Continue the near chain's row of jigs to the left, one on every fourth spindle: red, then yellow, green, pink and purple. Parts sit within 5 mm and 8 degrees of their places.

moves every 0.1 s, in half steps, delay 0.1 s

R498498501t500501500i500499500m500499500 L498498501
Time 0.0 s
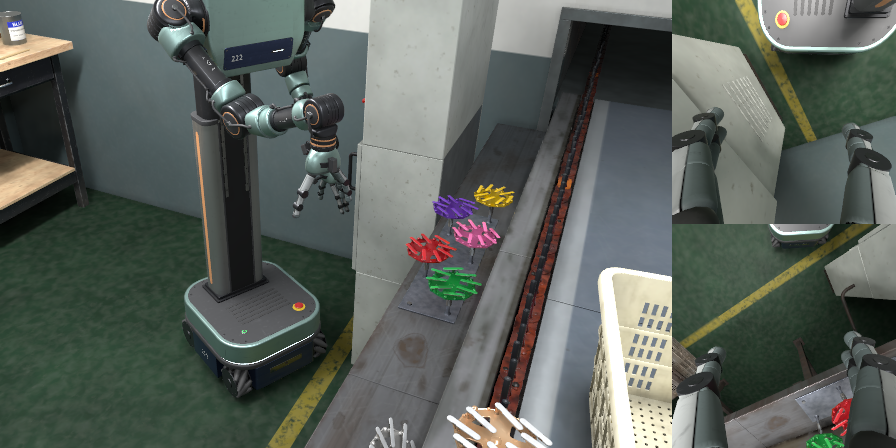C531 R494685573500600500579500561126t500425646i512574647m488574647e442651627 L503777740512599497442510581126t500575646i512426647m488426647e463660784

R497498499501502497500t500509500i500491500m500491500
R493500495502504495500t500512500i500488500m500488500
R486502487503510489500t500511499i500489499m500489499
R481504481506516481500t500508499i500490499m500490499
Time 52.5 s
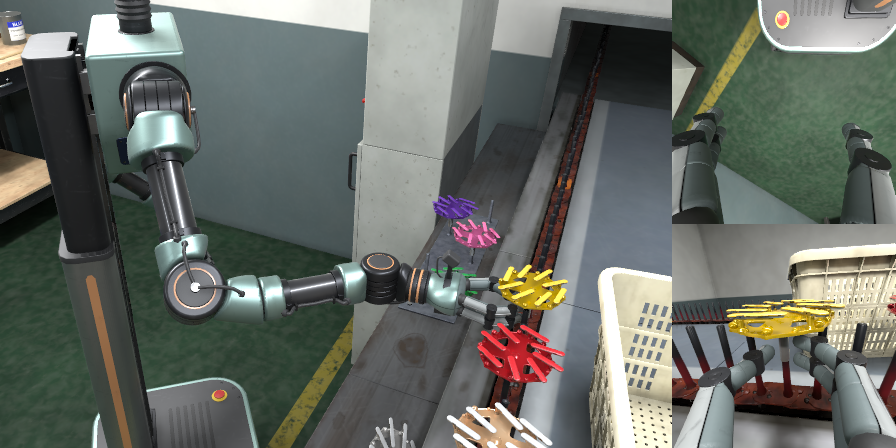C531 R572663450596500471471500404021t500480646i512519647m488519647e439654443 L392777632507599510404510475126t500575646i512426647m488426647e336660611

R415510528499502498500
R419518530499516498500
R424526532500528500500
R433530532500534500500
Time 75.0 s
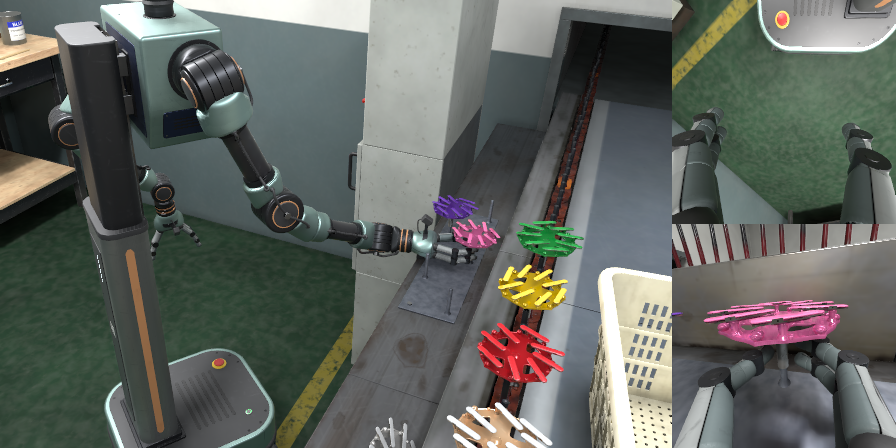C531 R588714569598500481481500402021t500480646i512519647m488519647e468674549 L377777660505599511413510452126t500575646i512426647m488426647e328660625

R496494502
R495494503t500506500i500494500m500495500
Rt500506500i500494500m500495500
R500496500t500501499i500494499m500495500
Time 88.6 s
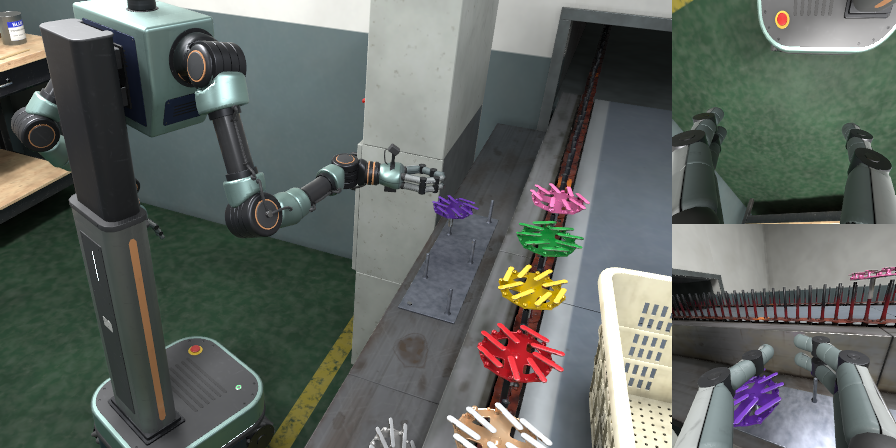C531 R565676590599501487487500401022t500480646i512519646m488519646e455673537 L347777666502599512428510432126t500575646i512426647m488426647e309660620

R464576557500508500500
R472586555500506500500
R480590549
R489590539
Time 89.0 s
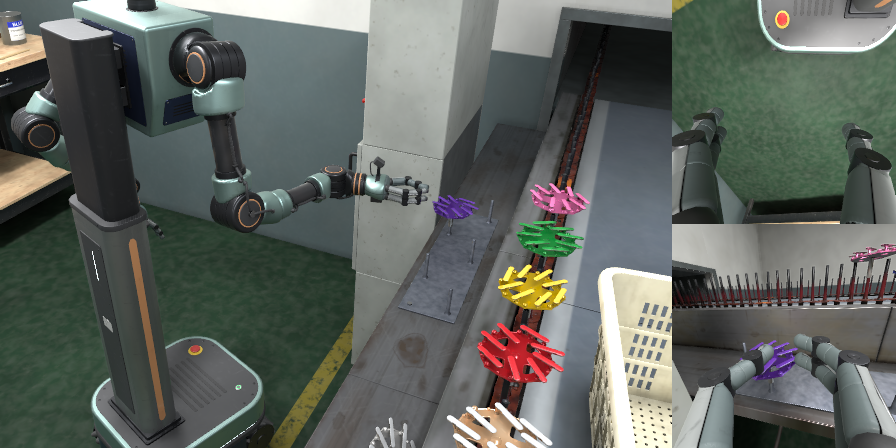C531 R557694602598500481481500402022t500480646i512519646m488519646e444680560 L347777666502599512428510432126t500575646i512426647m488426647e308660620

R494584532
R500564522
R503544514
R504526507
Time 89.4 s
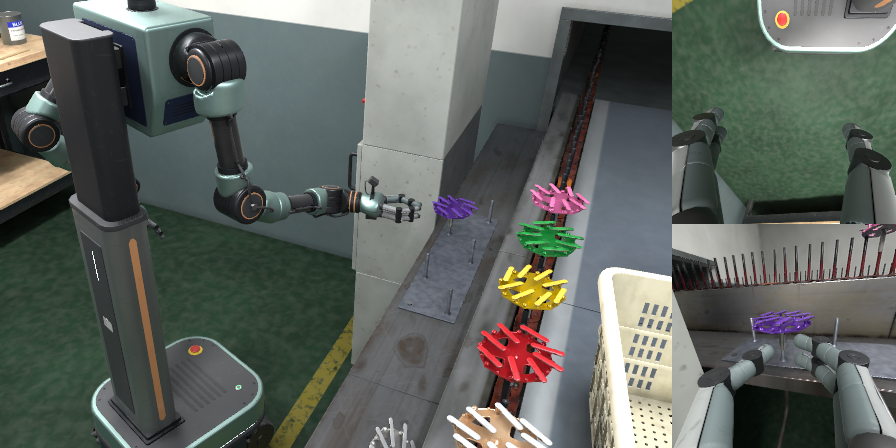C531 R557709608598499481481500402022t500480646i512519646m488519646e446680569 L347777666502599512428510432126t500575646i512426647m488426647e309660620

R501516502
R500506500
R500502500
hold
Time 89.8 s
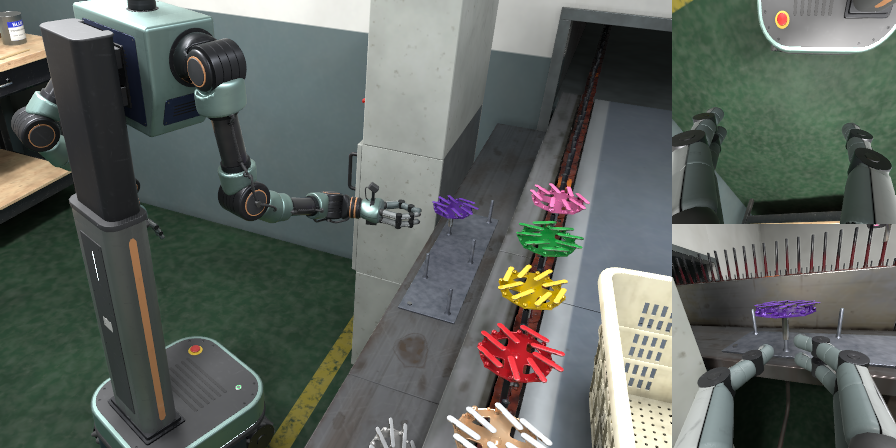C531 R557712609598500482482500402022t500480646i512519646m488519646e447680570 L347777666502599512428510432126t500575646i512426647m488426647e308660620

R499500498
hold
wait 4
R501498497
hold
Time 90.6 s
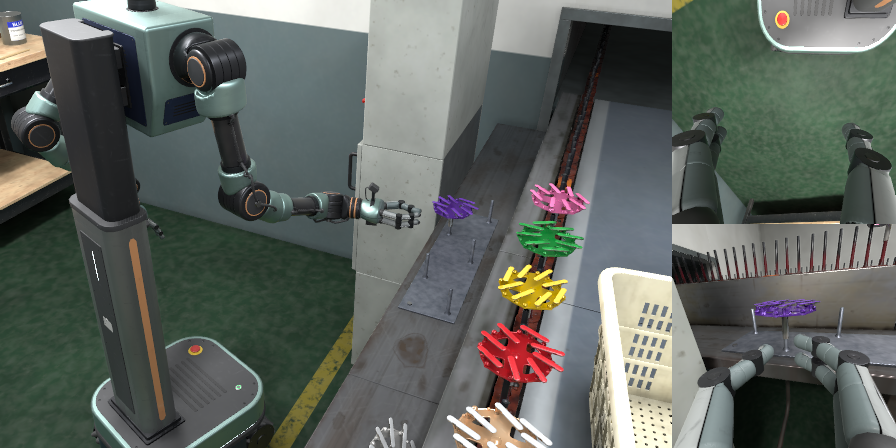C531 R557713609598500482482500402022t500480646i512519646m488519646e447680570 L347777666502599512428510432126t500575646i512426647m488426647e308660620

hold
hold
R509500495
R521500494
R544502489502500499500
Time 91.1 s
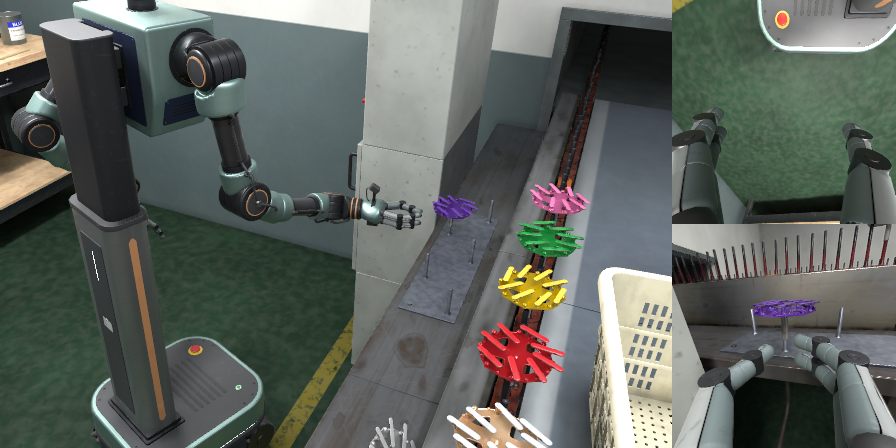C531 R559713608598500482482500402022t500480646i512519646m488519646e449679570 L347777666502599512428510432126t500575646i512426647m488426647e308660620

R562502486
R574502482
R572500483
R556500487
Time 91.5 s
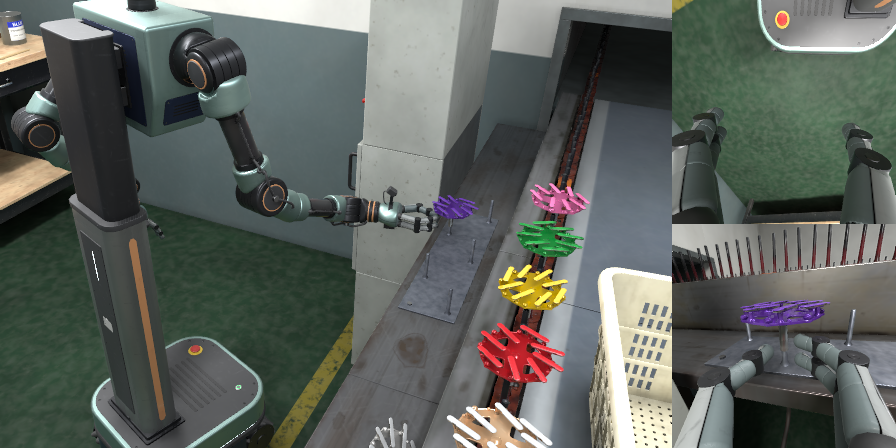C531 R573713605598499481481500402022t500480646i512519646m488519646e461677572 L347777666502599512428510432126t500575646i512426647m488426647e308660620

R541498492
R522498495
R514496497
R505498497
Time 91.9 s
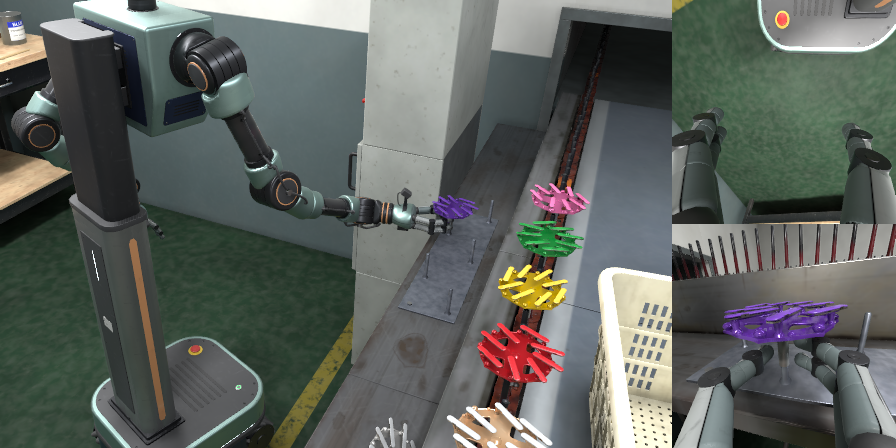C531 R579713604598499481481500402022t500480646i512519646m488519646e466675573 L347777666502599512428510432126t500575646i512426647m488426647e308660620

R502498499
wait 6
R498498501t500506499i500496500m500496500
R496496502
Rt500506499i500496500m500496500
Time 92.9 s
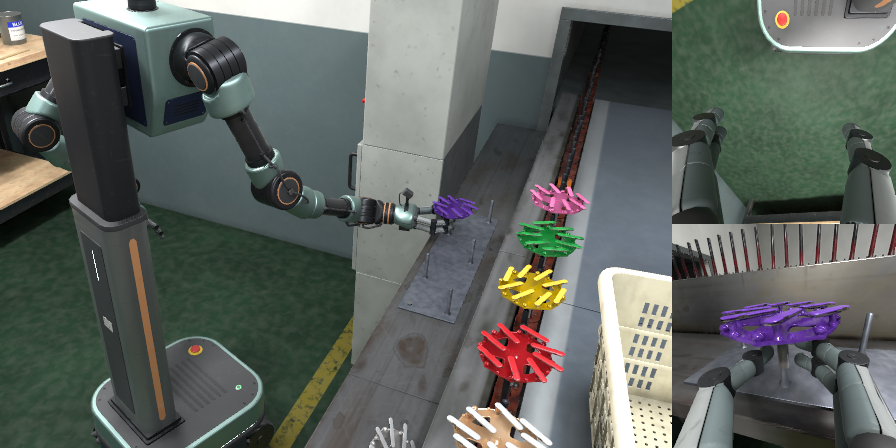C531 R579713604598500482482500402017t500483646i512517646m488517646e466675573 L347777666502599512428510432126t500575646i512426647m488426647e308660620

R497496499t500505500i500496500m500496500
R499494498t500504500i500496500m500496500
Rt500499500i500498500m500496500
R499494498t500503498i500498499m500498499
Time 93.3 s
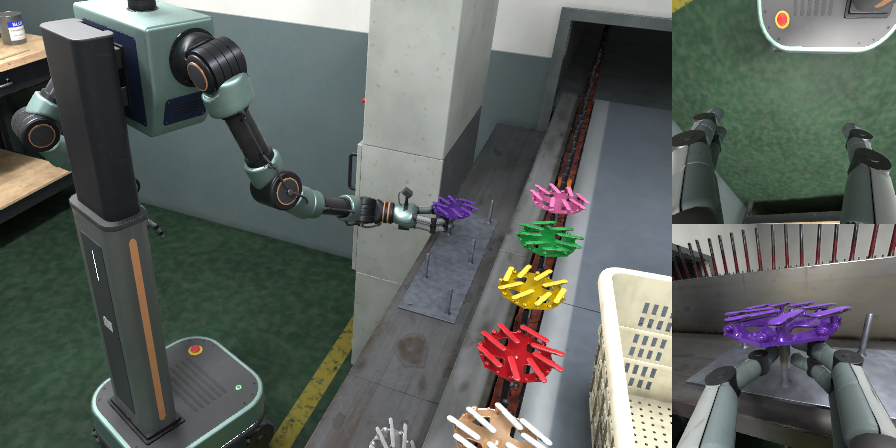C531 R579713604598500482482500402010t500486646i512514647m488514647e466675573 L347777666502599512428510432126t500575646i512426647m488426647e308660620

R500492500t500510496i500494498m500495498
R500488500t500515493i500490496m500492496
R497482499t500515494i500489496m500490496
R497476499m500489496
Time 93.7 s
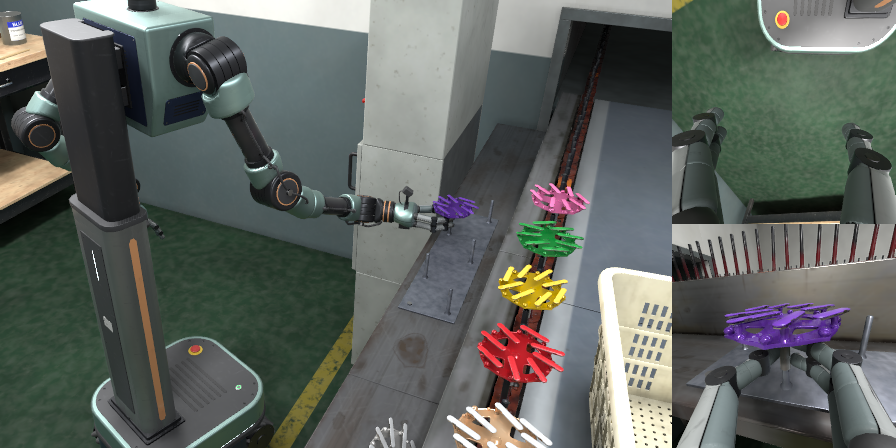C531 R579711604598500482482500402008t500488645i512513646m488513646e465675572 L347777666502599512428510432126t500575646i512426647m488426647e308660620

R499470498i500489495
R499468498
R497474499
R497486499
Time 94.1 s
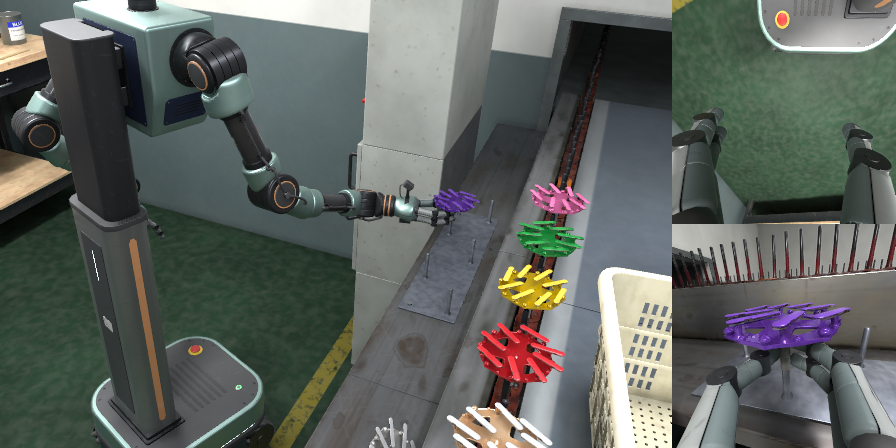C531 R579706604598500482482500402008t500488645i512513646m488513646e464676569 L347777666502599512428510432126t500575646i512426647m488426647e308660620

R499492498
hold
hold
R497484499
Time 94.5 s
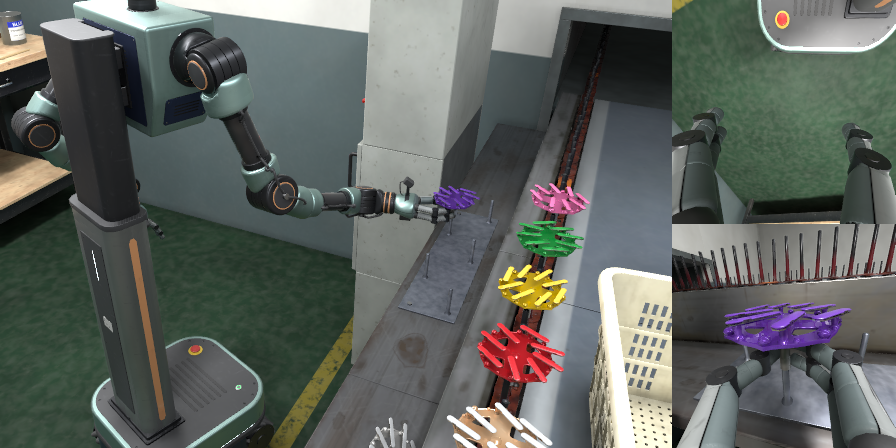C531 R579705604598500482482500402008t500488645i512513646m488513646e464676569 L347777666502599512428510432126t500575646i512426647m488426647e308660620

R499470498
R501448497
R504432494
R512420485500502500500
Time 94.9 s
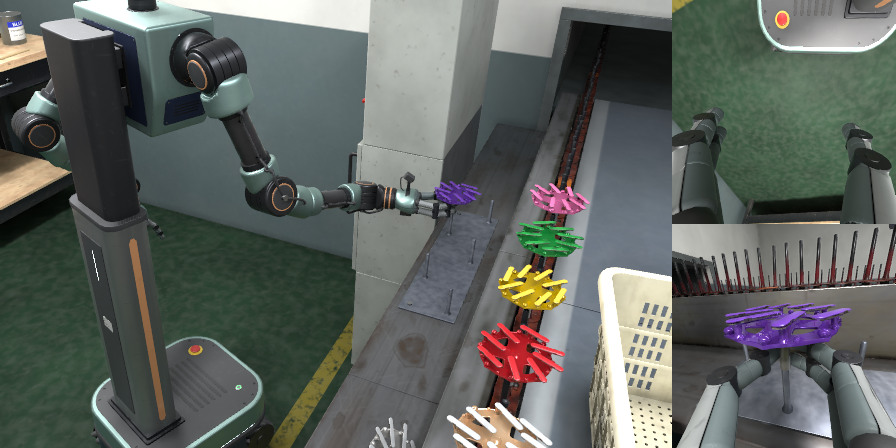C531 R580698604598500482482500402008t500488645i512513646m488513646e463676565 L347777666502599512428510432126t500575646i512426647m488426647e308660620

R527416473
R543416458500504500500
R554422448
R559422445499504498500
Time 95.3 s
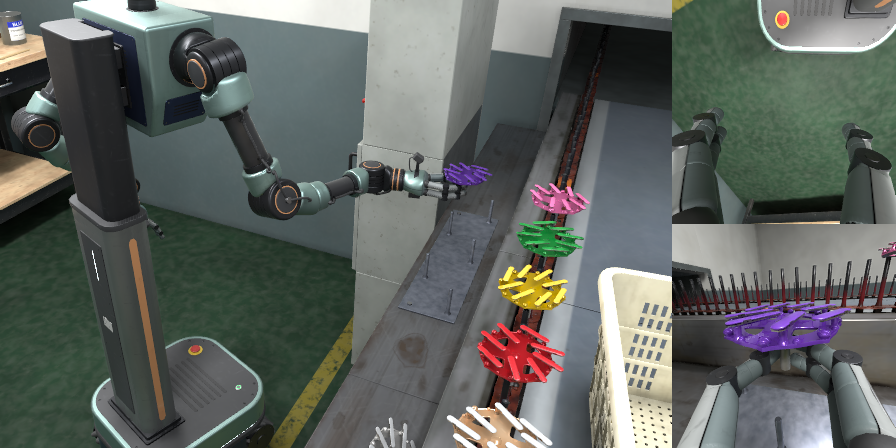C531 R586682598598500480480500402008t500488645i512513646m488513646e470673557 L347777666502599512428510432126t500575646i512426647m488426647e308660620

R561424444499504498500
R560422442500506500500
R558422443
R557424444500504500500
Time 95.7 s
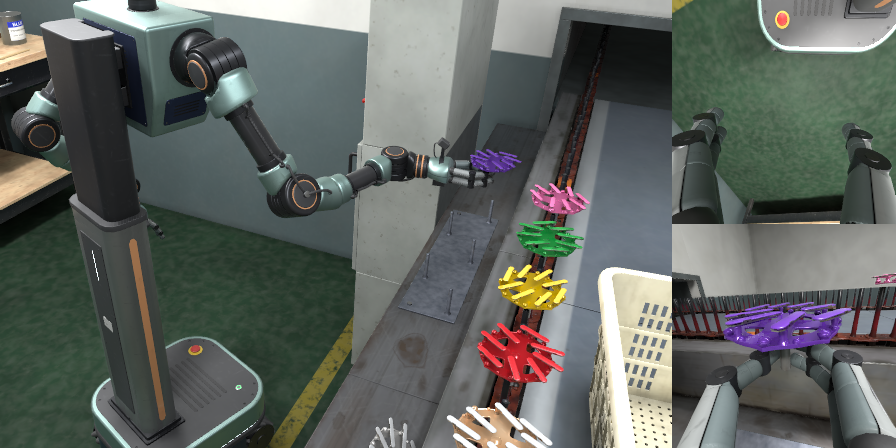C531 R598669587597500477477500403008t500488645i512513646m488513646e479667551 L347777666502599512428510432126t500575646i512426647m488426647e308660620

R560426442499506498500
R564430440
R565436442500504500500
R566444441500504500500
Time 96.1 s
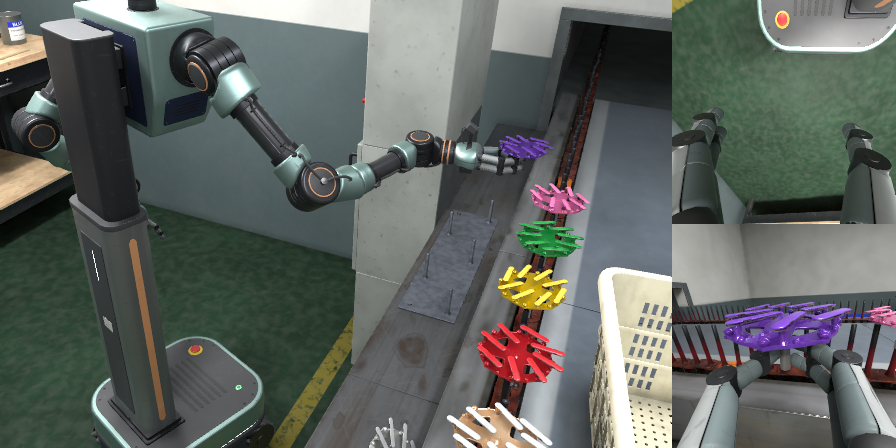C531 R613653574597500474474500403008t500488645i512513646m488513646e492655544 L347777666502599512428510432126t500575646i512426647m488426647e308660620

R563454443500504500500
R551470454500504500500
R536480466
R523492479
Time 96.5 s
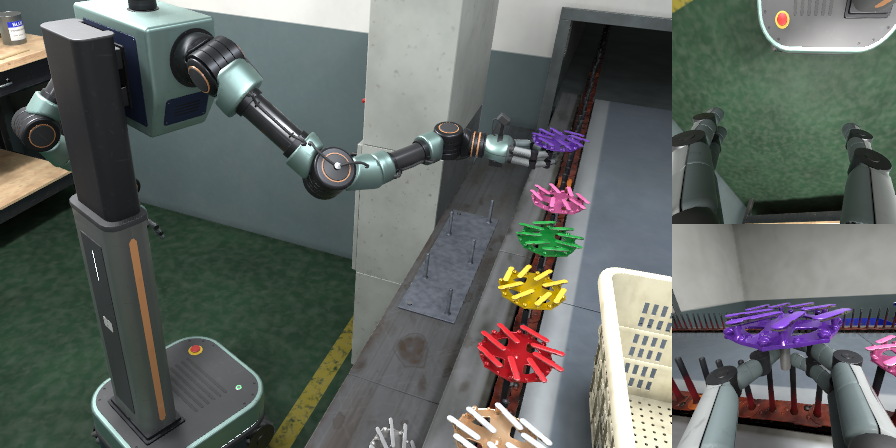C531 R625646563596500471471500404008t500488645i512513646m488513646e498649545 L347777666502599512428510432126t500575646i512426647m488426647e308660620

R512494489
R504496495
R500496496
hold
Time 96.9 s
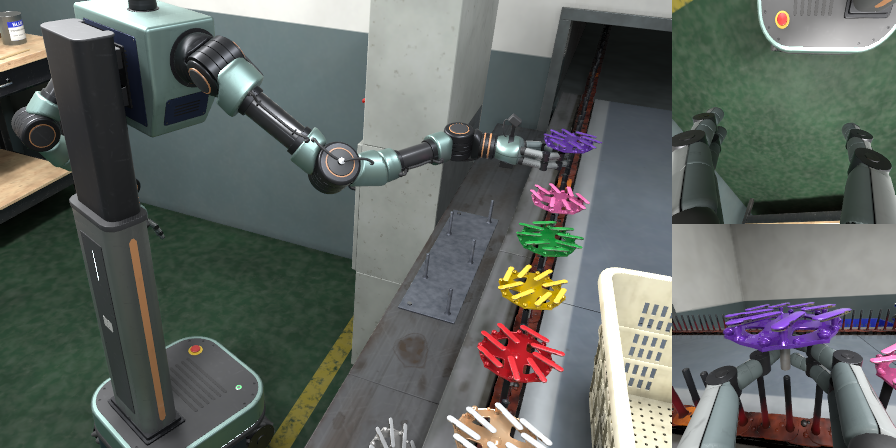C531 R628645561596500471471500404008t500488645i512513646m488513646e499648546 L347777666502599512428510432126t500575646i512426647m488426647e308660620

hold
hold
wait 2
R495494503
R493492504
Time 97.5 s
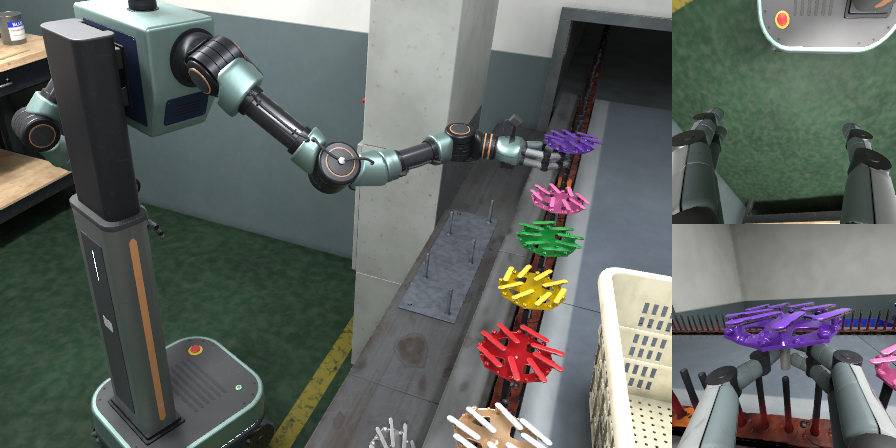C531 R628645561596500471471500404008t500488645i512513646m488513646e499648546 L347777666502599512428510432126t500575646i512426647m488426647e308660620

hold
hold
hold
hold
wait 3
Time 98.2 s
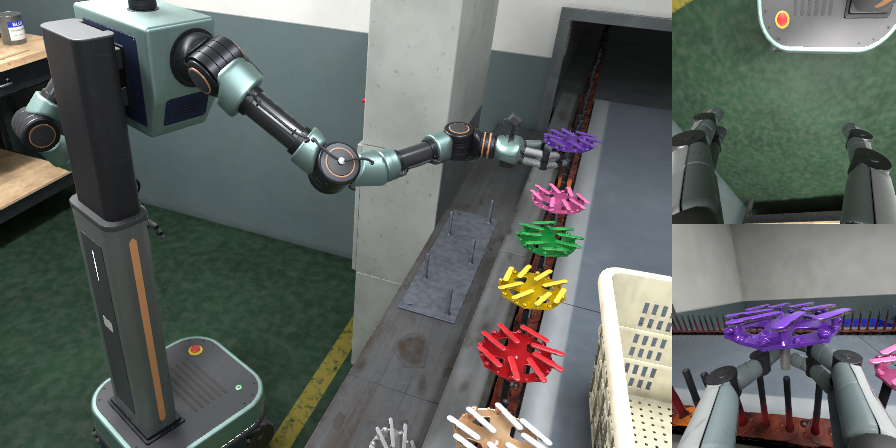C531 R628645561596500471471500404008t500488645i512513646m488513646e499648545 L347777666502599512428510432126t500575646i512426647m488426647e309660620

Ri500490496m500488495
hold
hold
R497504499
R499512498
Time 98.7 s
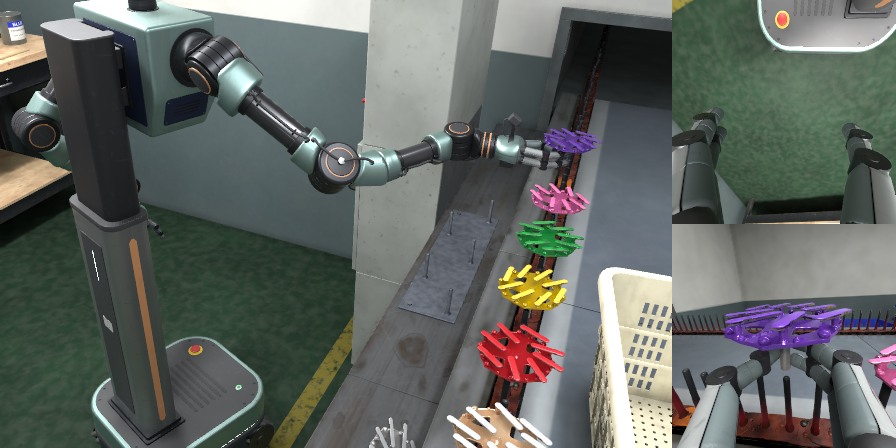C531 R628645561596500471471500404008t500488645i512513646m488513646e499648546 L347777666502599512428510432126t500575646i512426647m488426647e308660620

R499518498
R498518501
R500512500
R502506499
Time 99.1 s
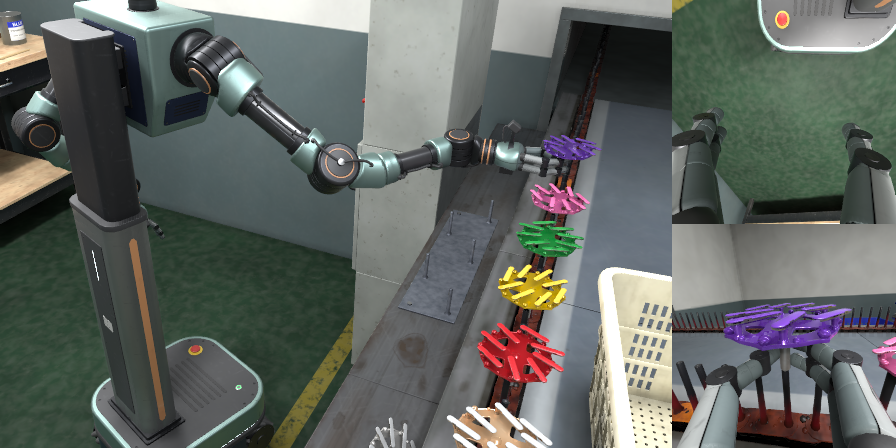C531 R629650561596500471471500404008t500488645i512513646m488513646e499649547 L347777666502599512428510432126t500575646i512426647m488426647e308660620

R504502498
R504502498
R504498498
R501498497
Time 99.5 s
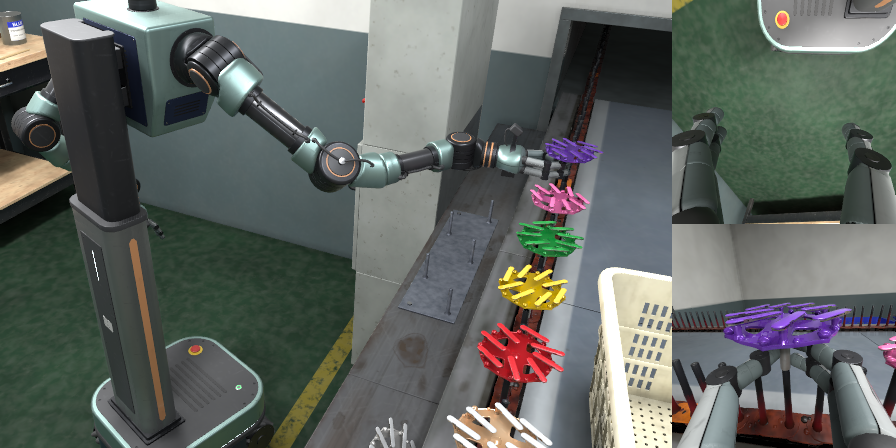C531 R630651561596500471471500404008t500488645i512513646m488513646e500648549 L347777666502599512428510432126t500575646i512426647m488426647e308660620

R497500499
R496502500
R496504500
R496502500
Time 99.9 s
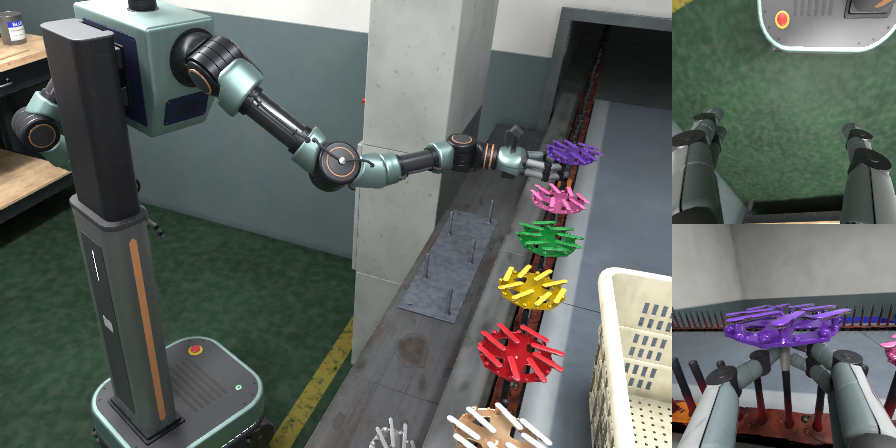C531 R630652560596500471471500404008t500488645i512513646m488513646e500649549 L347777666502599512428510432126t500575646i512426647m488426647e308660620

R496500500
hold
R496496500
hold
R496498500
R496504500
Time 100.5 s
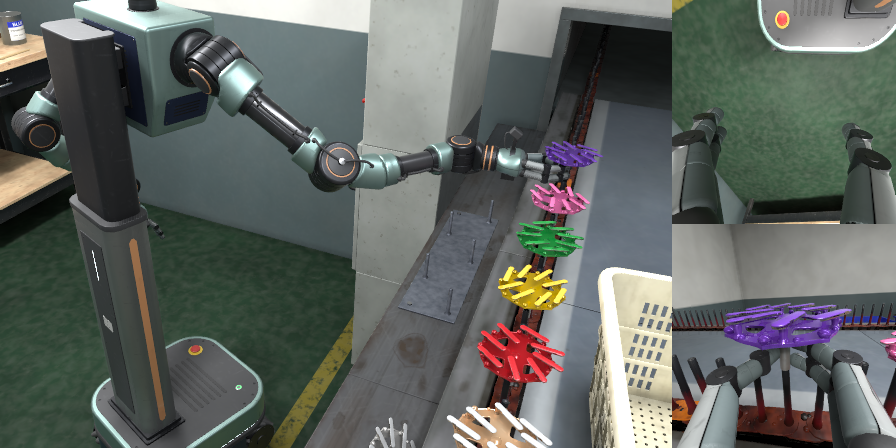C531 R630652560596500471471500404008t500488645i512513646m488513646e499649549 L347777666502599512428510432126t500575646i512426647m488426647e308660620

R496516500
R496526502
R496530502
R496528500
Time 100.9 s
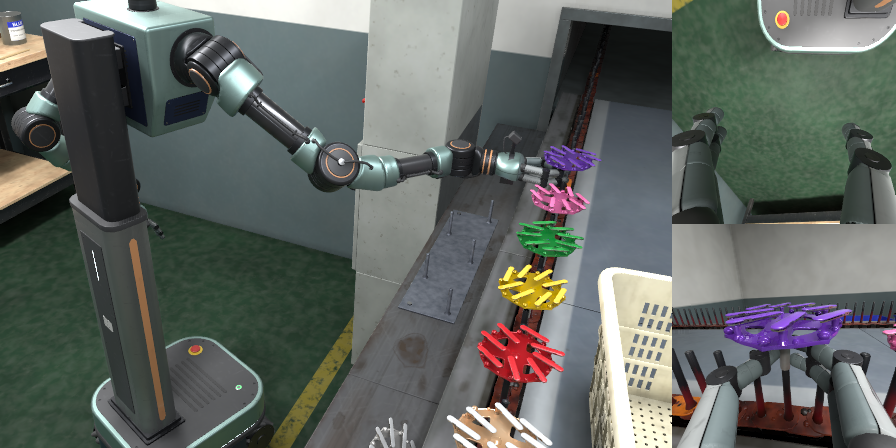C531 R630657561596500471471500404008t500488645i512513646m488513646e499650551 L347777666502599512428510432126t500575646i512426647m488426647e308660620

R496522500
R496512500
hold
hold
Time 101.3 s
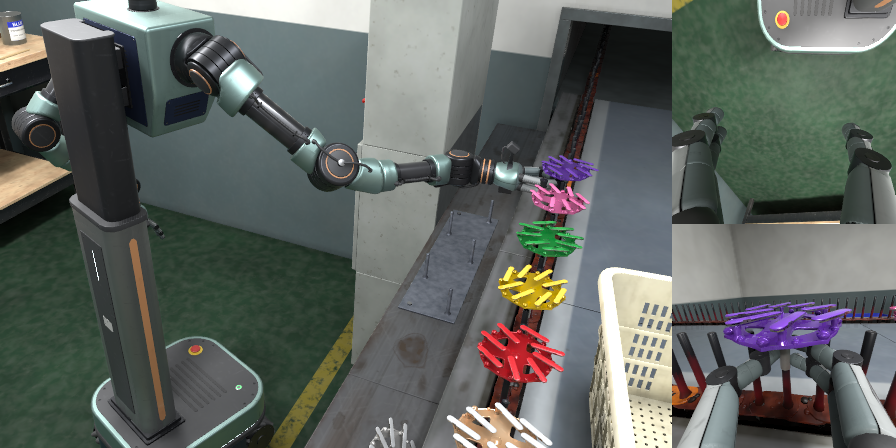C531 R630662561596500471471500404008t500488645i512513646m488513646e499651553 L347777666502599512428510432126t500575646i512426647m488426647e309660620

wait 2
R496496500t500507497i500495498m500494497
Rt500499500i500499500m500499500
R496498500t500498500i500501500m500501500
Rt500498500i500503500m500503500
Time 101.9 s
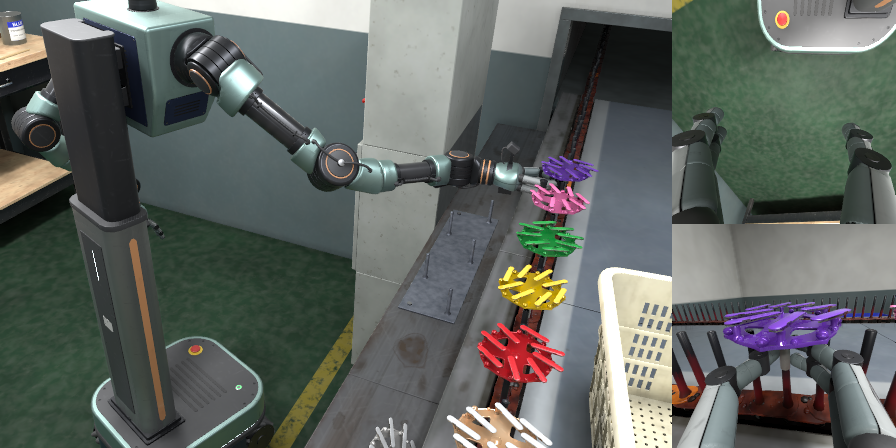C531 R630662560596500471471500404011t500486645i512514646m488514646e499651553 L347777666502599512428510432126t500575646i512426647m488426647e309660620

R496500502
hold
Rt500498500i500499500m500501500
R497498499i500500501
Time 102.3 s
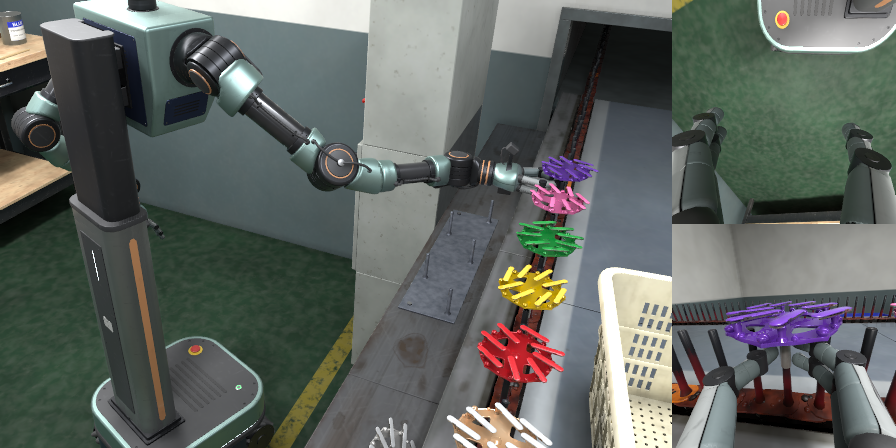C531 R630662561596500471471500404015t500484645i512516647m488516646e499651553 L347777666502599512428510432126t500575646i512426647m488426647e308660620

Rt500498500
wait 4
R499498498
hold
hold
hold
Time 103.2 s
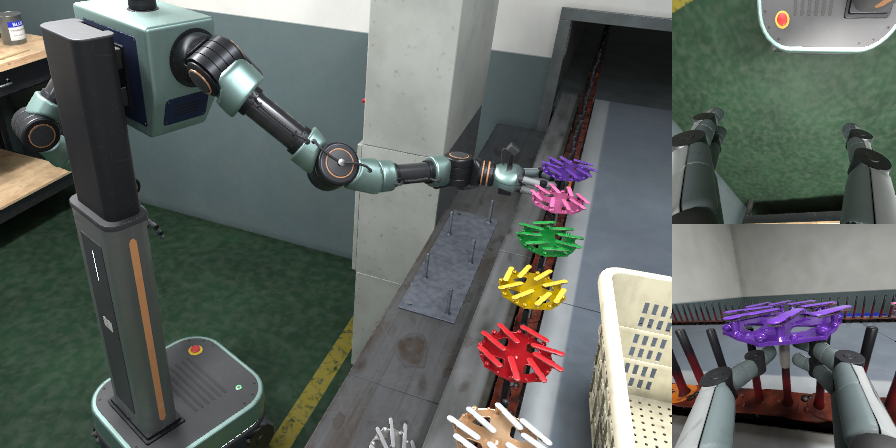C531 R630662560596500471471500404016t500483645i512516647m488516646e499651553 L347777666502599512428510432126t500575646i512426647m488426647e308660620

R484496504
R469496509t500496500i500504499m500504500
R446496514t500487500i500513499m500512500
R427494520t500484500i500516500m500516500
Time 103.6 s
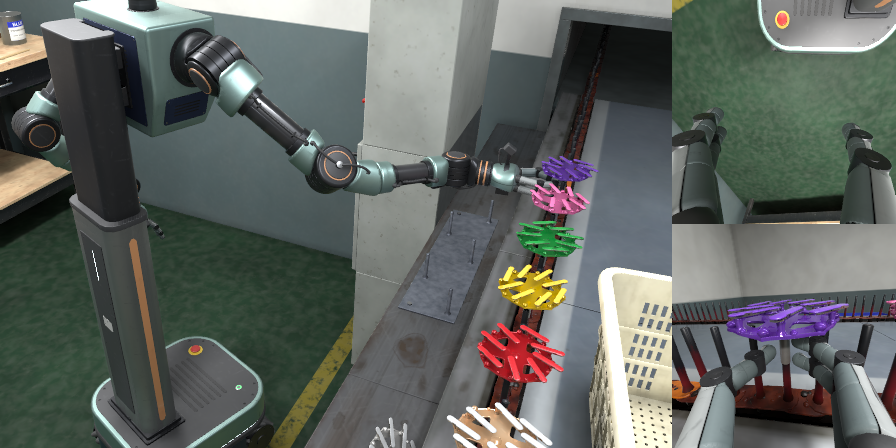C531 R626662562596500471471500404020t500481645i512518647m488518646e495653549 L347777666502599512428510432126t500575646i512426647m488426647e309660620

R413494524
R409492529
R409486529
R411478528
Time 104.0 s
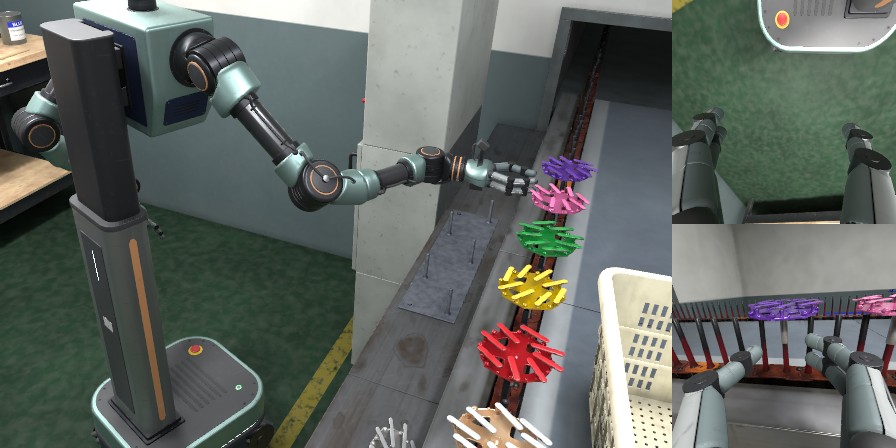C531 R609662567596500471471500404049t500466645i512532647m488532646e487657538 L347777666502599512428510432126t500575646i512426647m488426647e309660620

R414476526
R420476523
R438480519
R461486511
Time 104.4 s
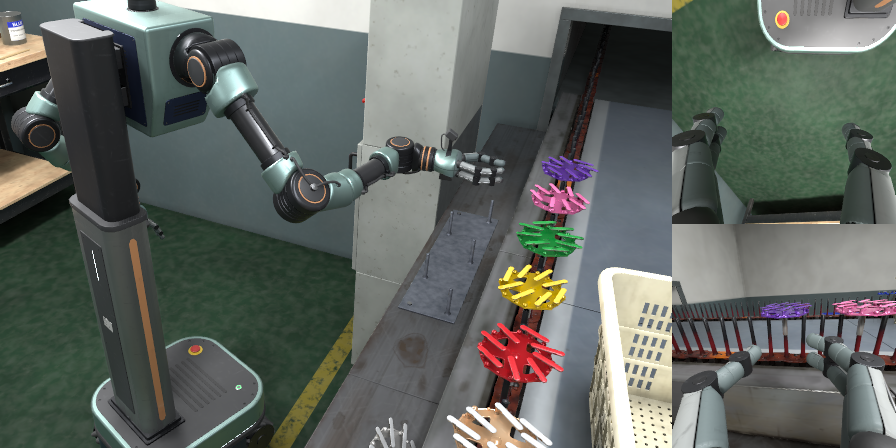C531 R592658572596500471471500404049t500466645i512532647m488533646e481658531 L347777666502599512428510432126t500575646i512426647m488426647e309660620

R480492506
hold
hold
R500498500
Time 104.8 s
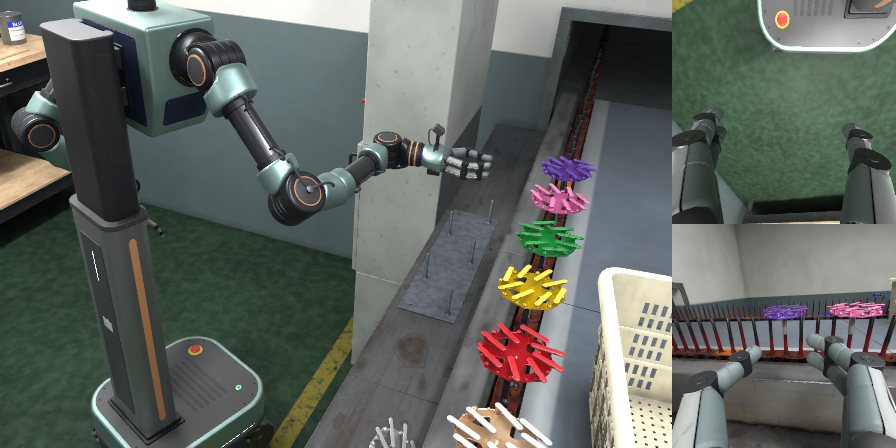C531 R589656573596500471471500404049t500466645i512532647m488533646e480658530 L347777666502599512428510432126t500575646i512426647m488426647e309660620

hold
hold
hold
R501498502
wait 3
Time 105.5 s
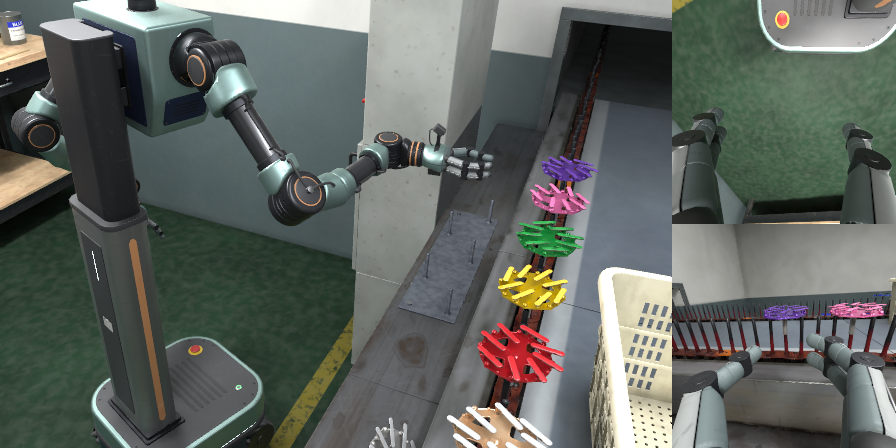C531 R589656573596500471471500404049t500466645i512532647m488533646e480659531 L347777666502599512428510432126t500575646i512426647m488426647e308660620

hold
hold
R497498499
hold
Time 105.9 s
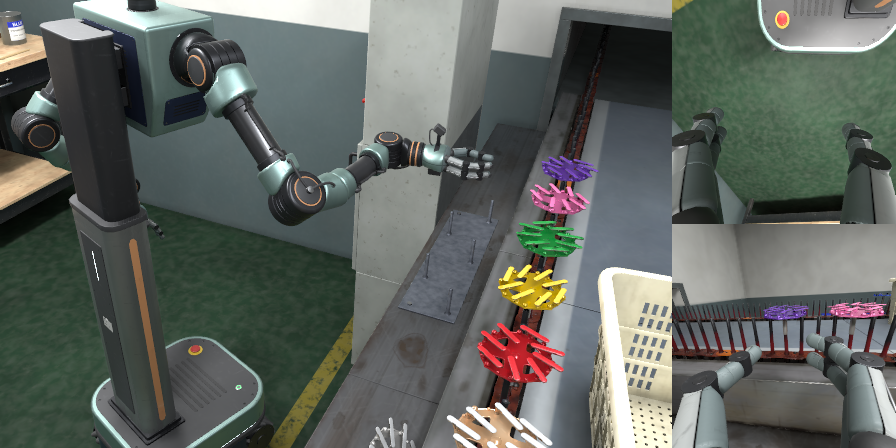C531 R589657573596500471471500404049t500466645i512532647m488533646e480659531 L347777666502599512428510432126t500575646i512426647m488426647e308660620

hold
hold
hold
hold
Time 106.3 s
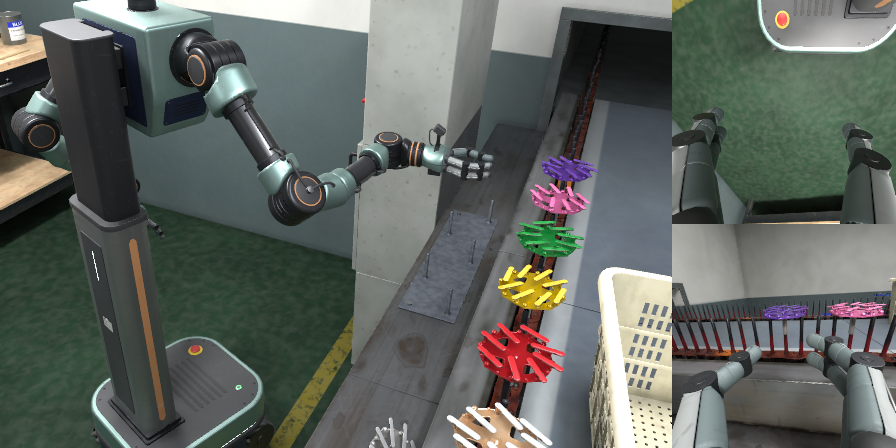C531 R589657573596500471471500404049t500466645i512532647m488533646e480659531 L347777666502599512428510432126t500575646i512426647m488426647e308660620

done
